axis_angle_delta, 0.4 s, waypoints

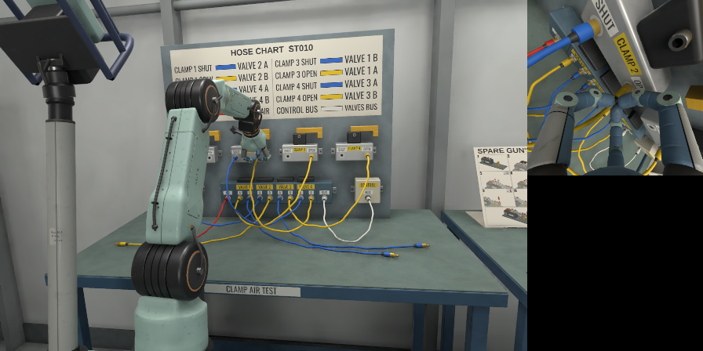R 645 -69 257, 67 0 -74, 37 -86 34, 6, tips 0 -10 133, 11 7 130, -7 6 133. Base. Camera -699 -310 463, 97 16 -19, 15 -99 -4

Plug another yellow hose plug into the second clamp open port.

position: -0.1 0.0 -0.1; rotation: 0.06 0.97 0.22 0.1; gripper: 0.3; thumb: 0.0 -0.1 -0.2; index: 0.2 0.0 0.2; middle: -0.1 -0.2 -0.2
base: 0.0 0.0 0.0
